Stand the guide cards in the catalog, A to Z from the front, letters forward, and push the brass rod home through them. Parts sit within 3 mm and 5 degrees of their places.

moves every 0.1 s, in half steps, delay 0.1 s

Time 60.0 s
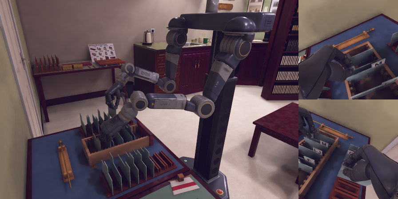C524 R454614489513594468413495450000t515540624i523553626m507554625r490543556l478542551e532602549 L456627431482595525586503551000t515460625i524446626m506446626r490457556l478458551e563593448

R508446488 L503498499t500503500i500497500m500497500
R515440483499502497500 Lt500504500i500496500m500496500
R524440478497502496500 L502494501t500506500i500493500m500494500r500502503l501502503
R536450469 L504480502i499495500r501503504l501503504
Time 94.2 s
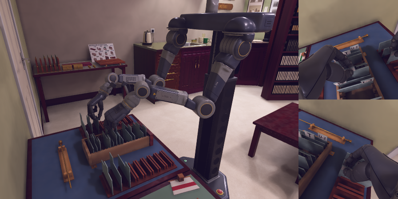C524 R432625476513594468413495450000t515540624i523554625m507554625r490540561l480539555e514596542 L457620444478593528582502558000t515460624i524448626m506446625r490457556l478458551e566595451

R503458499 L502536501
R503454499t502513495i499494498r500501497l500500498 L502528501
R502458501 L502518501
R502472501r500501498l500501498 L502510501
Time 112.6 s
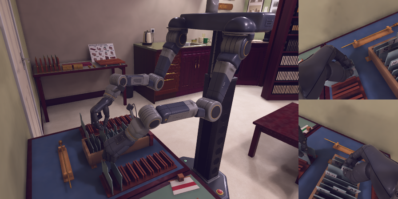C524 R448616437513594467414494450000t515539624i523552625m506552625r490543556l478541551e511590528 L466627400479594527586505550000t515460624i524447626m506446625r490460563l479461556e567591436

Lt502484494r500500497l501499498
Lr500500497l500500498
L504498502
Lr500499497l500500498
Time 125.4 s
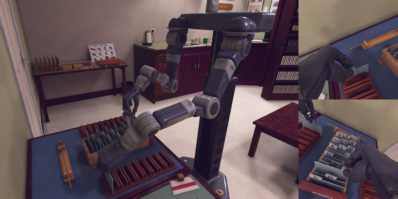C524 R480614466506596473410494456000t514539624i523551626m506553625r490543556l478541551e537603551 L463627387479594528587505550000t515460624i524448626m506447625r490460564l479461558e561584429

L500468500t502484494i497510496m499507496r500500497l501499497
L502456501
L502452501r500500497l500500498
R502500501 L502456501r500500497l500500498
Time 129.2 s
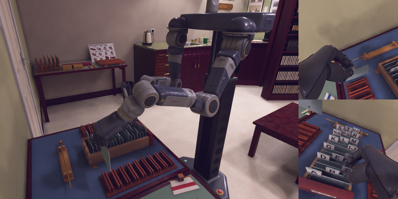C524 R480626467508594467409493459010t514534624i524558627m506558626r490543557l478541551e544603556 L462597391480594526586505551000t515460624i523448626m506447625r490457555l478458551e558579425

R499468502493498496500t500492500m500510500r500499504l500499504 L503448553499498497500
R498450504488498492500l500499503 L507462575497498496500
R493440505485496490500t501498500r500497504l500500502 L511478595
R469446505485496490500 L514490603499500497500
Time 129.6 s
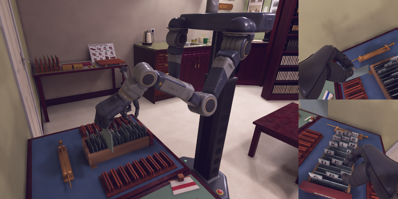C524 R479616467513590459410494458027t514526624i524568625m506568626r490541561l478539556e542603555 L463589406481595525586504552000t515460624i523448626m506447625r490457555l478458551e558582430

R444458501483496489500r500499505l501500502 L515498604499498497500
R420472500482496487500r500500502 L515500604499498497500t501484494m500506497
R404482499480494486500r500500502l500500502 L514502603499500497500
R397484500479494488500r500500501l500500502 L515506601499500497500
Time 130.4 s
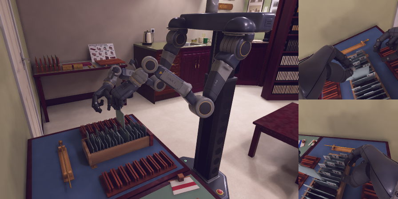C524 R440606465534570438413499451028t515525624i524568625m506568626r490540566l478539559e511595543 L468595447483596522585502553000t514460624i523448626m507446625r490457555l478458551e563592445

R410488497481498488500 L499584520
R434492498487498491500 L496574512500500500500
R462494499491500496500 L498556508
R485496499 L501538507e512504499
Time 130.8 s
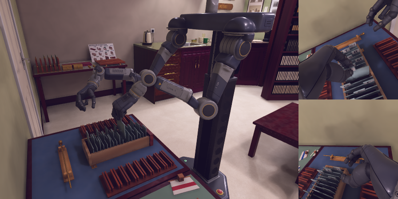C524 R424603465540560431414500449028t515525624i524568625m506568626r490540566l478539559e498586540 L467612450484596522585502553000t514460624i523448626m507446625r490457555l478458551e569596449

L501524507
L501510503
hold
hold
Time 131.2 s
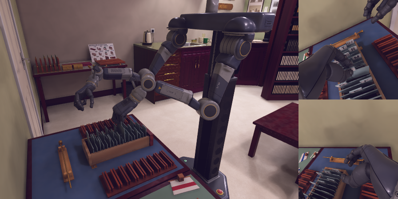C524 R423603464540560431413500450028t515525624i524568625m506568626r490540566l478539559e498585540 L466615451484596522585502553000t514460624i523448626m507446625r490457555l478458551e570597448

hold
Lt503484494i498509497m499508496
hold
L503498499
R504498500
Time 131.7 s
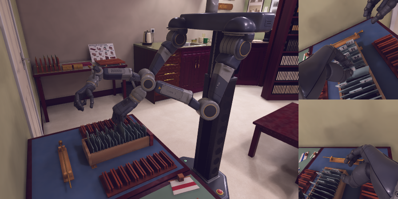C524 R424603464540560431413500450028t515525624i524568625m506568626r490540566l478539559e498586540 L466615451484596522585502553000t514460624i524448626m506447625r490457555l478458551e570597448

hold
L503498499
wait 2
L502498501505494503500
L502500501508490506500
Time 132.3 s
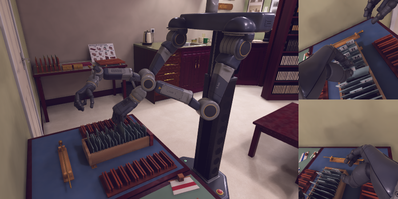C524 R424603464540560431413500450028t515525624i524568625m506568626r490540566l478539559e498586540 L466615451483596524584502555000t514460624i524448626m506447625r490457555l478458551e571597449

L504502497510494507500
L506506492511498505500
L507506490507500504500
L506508492505500503500
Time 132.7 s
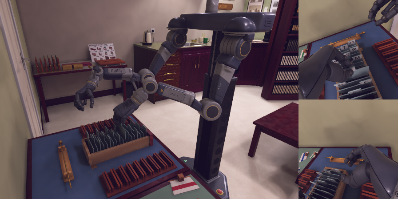C524 R424603464540560431413500450028t515525624i524568625m506568626r490540566l478539559e498586540 L467616450478593529582501557000t514460624i524448626m506447625r490457555l478458551e574598449

L504504496
hold
hold
L502514501
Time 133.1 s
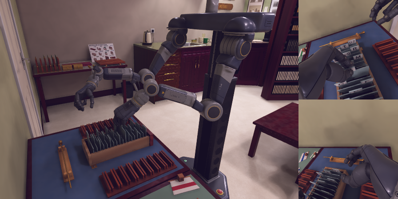C524 R424603464540560431413500450028t515525624i524568625m506568626r490540566l478539559e498586540 L467617449478592531582501557000t514460624i524448626m506447625r490457555l478458551e574598450

L502530501
L504538502
L504538502
L502530501
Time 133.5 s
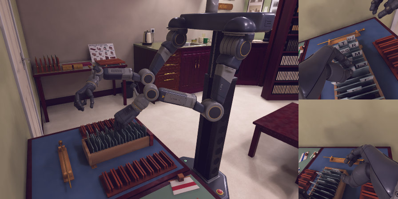C524 R424603464540560431413500450028t515525624i524568625m506568626r490540566l478539559e498586540 L467624449478593531582501557000t514460624i524448626m506447625r490457555l478458551e577599451

L503518499
L503508499
hold
hold
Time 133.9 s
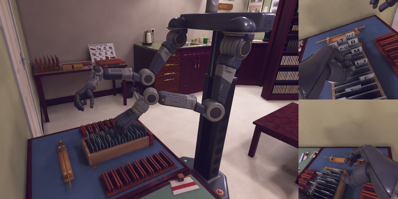C524 R424603464540560431413500450028t515525624i524568625m506568626r490540566l478539559e498586540 L467627449477592531582501557000t514460624i524448626m506447625r490457555l478458551e577600451

Lt502488496i499507498m499505498
Lt501496499i500502499m500502499
Lt500501500i500499500m500499500
Lt500502500i500498500m500498500
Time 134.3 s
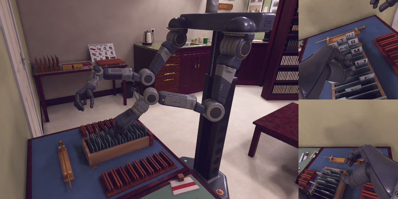C524 R424603464540560431413500450028t515525624i524568625m506568626r490540566l478539559e498586540 L467627449478593531582501557001t515462624i524447626m506445625r490457555l478458551e577600451

Lt500503500i500497500m500497500
Lt500504500i500496500m500496500
L502498501t500506500i499491500m500493500r500502504l500502503
Lt500504500i499493500m500493500l501503505
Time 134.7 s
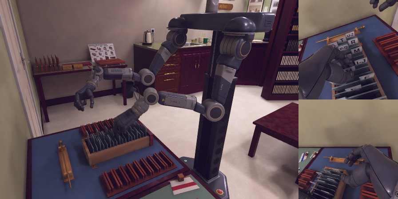C524 R424603464540560431413500450028t515525624i524568625m506568626r490540566l478539559e498586540 L467627449478593531582501557009t514466624i524442626m506441625r490457556l478458551e577600451

Li500496499m500494500r500502507l500501503
Lm500496500r500500504l501501505
Lr500500502
Lr500500502l501501504
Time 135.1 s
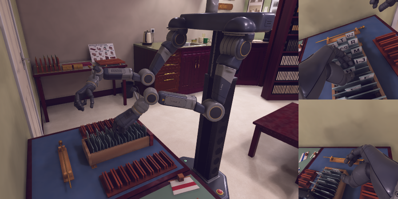C524 R424603464540560431413500450028t515525624i524568625m506568626r490540566l478539559e498586540 L467627449478593531582501557016t515468624i524438625m506436625r490459563l479461558e577600451

Lm500499501
Lr500500502
L502494501r500500502
L502480501495500497500m500500501
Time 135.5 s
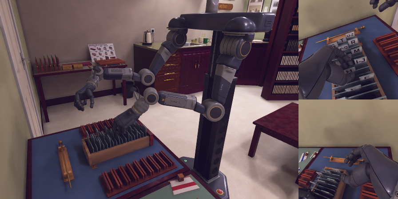C524 R424603464540560431413500450028t515525624i524568625m506568626r490540566l478539559e498586540 L467627449478593531582501557016t515468624i524438625m506436625r490459565l479461559e577600451

L502464501491502496500m500501500r500501501
L499446502487504491500m500503500
L495436497482504487500
L484442479479502485500
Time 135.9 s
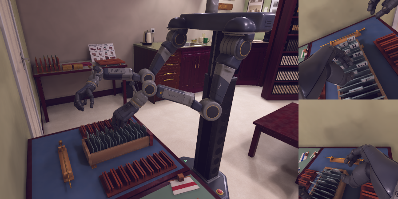C524 R424603464540560431413500450028t515525624i524568625m506568626r490540566l478539559e498586540 L467616449484596521583501555015t515468624i524438625m506438626r490460566l479461559e570597449

L470454456477504484500
L459464435477504484500
L450472421474504485500
L447478418474504485500i500501500
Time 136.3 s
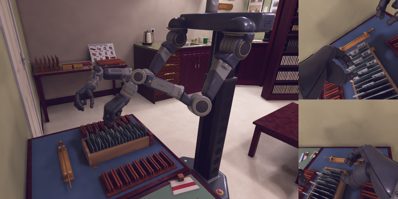C524 R424603464540560431413500450028t515525624i524568625m506568626r490540566l478539559e498586540 L458608434497600503585501553015t515468624i524438625m506438626r490460566l479461559e555587442

L452480422476504486500
L466484443481504488500
L479488465487502494500
L493494483492500498500
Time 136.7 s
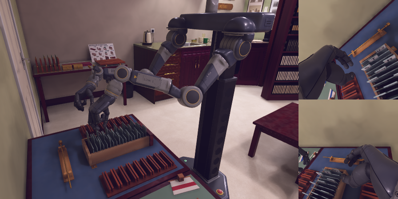C524 R424603464540560431413500450028t515525624i524568625m506568626r490540566l478539559e498586540 L450605421507599489586500551014t515468624i524439625m506438626r490460566l479461559e545576438

L500498496
hold
hold
hold
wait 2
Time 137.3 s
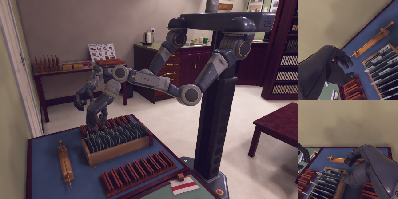C524 R424603464540560431413500450028t515525624i524568625m506568626r490540566l478539559e498586540 L450605420507599488586500551014t515468624i524439625m506438626r490460566l479461559e545576438

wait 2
B503500500
B511500500
B521500500
L496504498 B531501499
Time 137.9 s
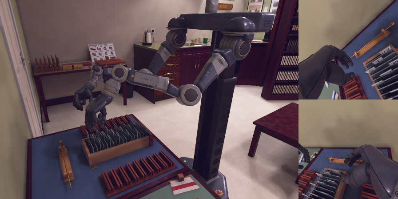C524 R421603463539560431413499450028t515525624i524568625m506568626r490540566l478539559e494586538 L446604418506599487586501551014t515468624i524439625m506438626r490460566l479461559e541576436

B539501499
R499502497 B544501499
B545500500
B542500499
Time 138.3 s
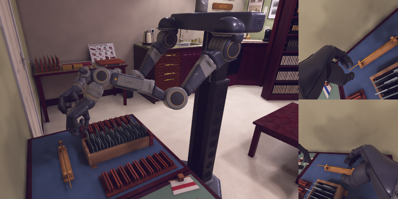C524 R403604452540560431413500450028t515525624i524568625m506568626r490540566l478539559e478586528 L429605408507599488586500551014t515468624i524439625m506438626r490460566l479461559e525576426

B536501499
B529501499
B520500500
B509500500
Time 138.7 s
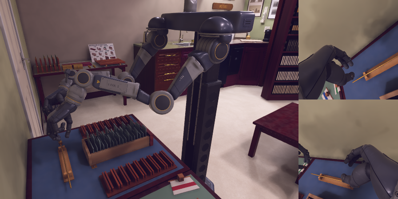C524 R391604446540560431413500450028t515525624i524568625m506568626r490540566l478539559e467586522 L417605401507599488586500550014t515468624i524439625m506438626r490460566l479461559e513576420

hold
hold
hold
hold
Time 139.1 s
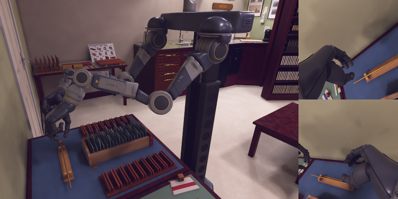C524 R392603447539560430413499450028t515525624i524568625m506568626r490540566l478539559e467586521 L418604402506599487586501550014t515468624i524439625m506438626r490460566l479461559e513576419

hold
hold
hold
hold
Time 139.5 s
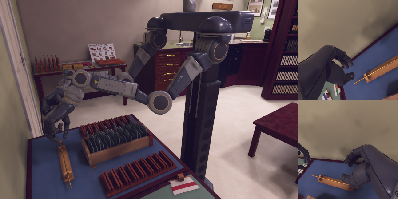C524 R392604446540560431413500450028t515525624i524568625m506568626r490540566l478539559e466586521 L417605402507599488586500550014t515468624i524439625m506438626r490460566l479461559e513576419

hold
hold
R503504499 L502506501
R503516499e496514498 L502516501e497514501
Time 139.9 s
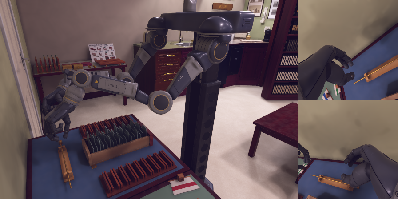C524 R392604446539560430413500451028t515525624i524568625m506568626r490540566l478539559e467586521 L417606402507599488586500550014t515468624i524439625m506438626r490460566l479461559e513576420

R502532501e496532498 L503532499e497532501
R502544501e496540498 L503542499e498540499
R503548499e496538498 L502548501e500540500
R503542499e498536499 L502544501e499538502
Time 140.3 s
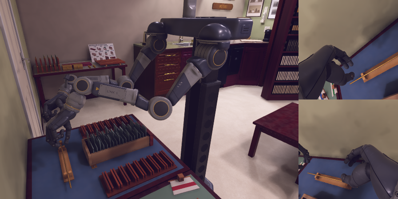C524 R392615446540560431413500450028t515525624i524568625m506568626r490540566l478539559e467594521 L417616402507599488586500550014t515468624i524439625m506438626r490460566l479461559e513584420

R504536502e496536498 L503538499e497536501
R504536502e496536498 L503536499e498536499
R503538499e496536498 L503536499e498536499
R503538499e496536498 L502538501e497538501
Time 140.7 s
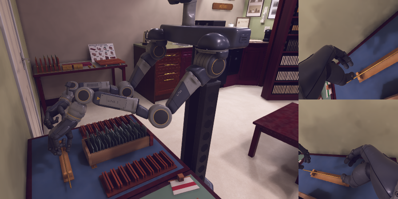C524 R392623446539560430413500450028t515525624i524568625m506568626r490540566l478539559e467603521 L417625402507599488586501550014t515468624i524439625m506438626r490460566l479461559e513593420

R502536501e496538498 L502536501e497538501
R502538501e496538498 L504538500e498538499
R503534499e496536498 L504534500e498536499
R503522499e496534498 L502524501e495532497
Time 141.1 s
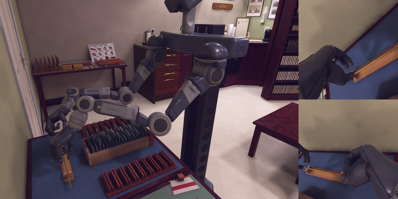C524 R392631446539560430413500451028t515525624i524568625m506568626r490540566l478539559e467612521 L417633402507599488586500550014t515468624i524439625m506438626r490460566l479461559e513602420

hold
hold
hold
R504500502
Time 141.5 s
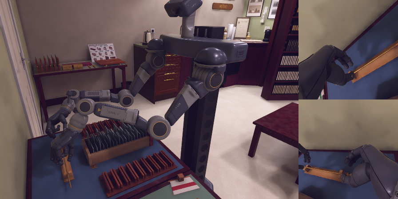C524 R392632446539560431413500450028t515525624i524568625m506568626r490540566l478539559e466614521 L417633402507599488586501550014t515468624i524439625m506438626r490460566l479461559e513604419

hold
R502502501 L503502499
R502516501 L503516499
R502530501 L503530499
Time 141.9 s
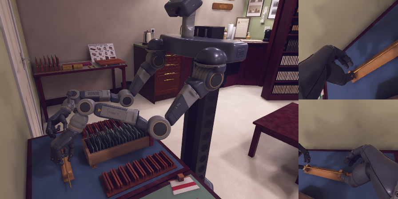C524 R392634446539560430413500451028t515525624i524568625m506568626r490540566l478539559e467615521 L417635402507599488586500550014t515468624i524439625m506438626r490460566l479461559e513605419

R503536499 L504536502
R503536499 L502534501
R502532501 L502532501
R504526502 L503526499
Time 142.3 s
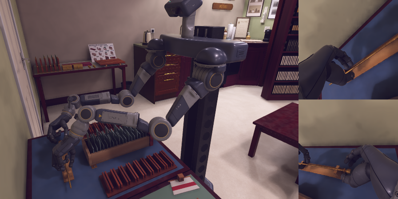C524 R392642446540560430413500450028t515525624i524568625m506568626r490540566l478539559e467615521 L417643402507599488586500550014t515468624i524439625m506438626r490460566l479461559e514607420

R504514502 L503514499
R502504501
hold
hold
Rt500504500i500496500m500495500 Lt500496500i500504500m500505500
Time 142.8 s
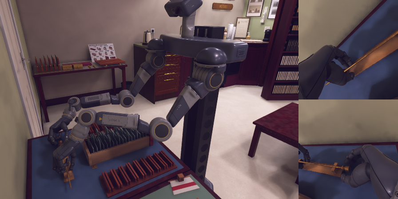C524 R392644446539560430413500450028t515525624i524568625m506568626r490540566l478539559e467615521 L417645402507599488586500550014t515468624i524439625m506438626r490460566l479461559e515607421

Rt500511500i500489500m500489500 Lt500495500
Rt500505499i500498500m500497499r500500499 Lt500495500i500505500m500506500
Rt500501500i500498500m500497499r500501500 Lt500495500i500505500m500506500
Rt500503500i500496500m500497500 Lt500495500i500505500m500506500
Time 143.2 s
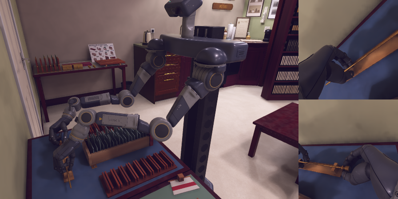C524 R392644446539560430413500450016t515532624i524563625m506562625r490540566l478539559e467615521 L417645402507599488586500550002t515463625i524445625m506445626r490460566l479461559e515607421

Rt500502500i500495500 Lt500495500i500505500
Rt500504500i500496500 Lt501498499i499502500m500502499
Rt500505499i499498499m500498499r500500499 Lt501493497i499504498m500504497r500500499l500500499
Rt501513496i499495498m500495497r500500497l500500498 Lt502486494i498507497m499508496r500500497l500500497
Rt502519493i498491496m500491495l501500497 Lt502482492i498508496m499509495l501500497
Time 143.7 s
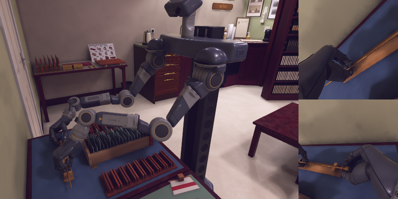C524 R392644446539560430413500450010t515533624i524559625m506559625r490541565l478539559e467615521 L417645402507599488586500550000t515458623i524449625m506449625r490460565l479461558e515607421

R503496499r500500497 Lr500500497
R503490499t502518494i498490497m499490496r500500497l501501498 L502490501r500500497l501499497
R503482499r500500497l501500498 L502482501
R502472501r500500497l500500498 L502472501r500500497l500500498
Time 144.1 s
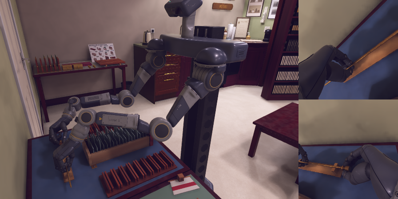C524 R392643446539560430413500451009t515534624i523558625m506558625r490541562l479540556e467615521 L417644402507599488586500550000t515456623i524449625m506450624r490460561l479461555e515607420

R504468502 L502468501r500500497l500500498
R504478500t502519493i499491497r500500497l500500498 L504476502l500500498
R503492499 Lr499499498l500499498
Rl500501498
